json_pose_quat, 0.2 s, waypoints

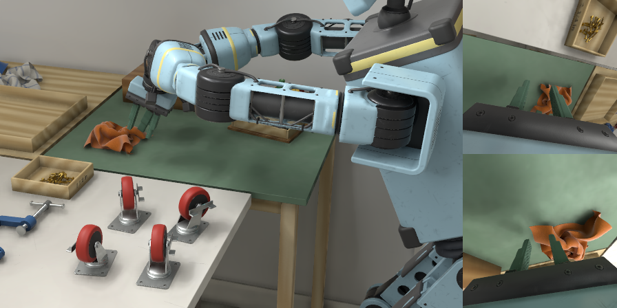R 750 -57 899, 48 1 -88, 0 100 1, 36. L 686 93 958, 34 4 -94, 93 10 34, 41. Base. Camera -161 1634 1748, 33 -84 -44, -93 -37 1
{"right": {"position": [0.750, -0.057, 0.899], "rotation": [0.249, 0.001, 0.968, 0.006], "gripper": 0.036}, "left": {"position": [0.686, 0.093, 0.958], "rotation": [0.114, 0.658, 0.732, 0.132], "gripper": 0.041}, "base": [0.000, 0.000, 0.000]}

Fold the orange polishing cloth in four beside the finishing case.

{"right": {"position": [0.749, -0.057, 0.898], "rotation": [0.254, 0.013, 0.967, -0.001]}, "left": {"position": [0.686, 0.093, 0.957]}}
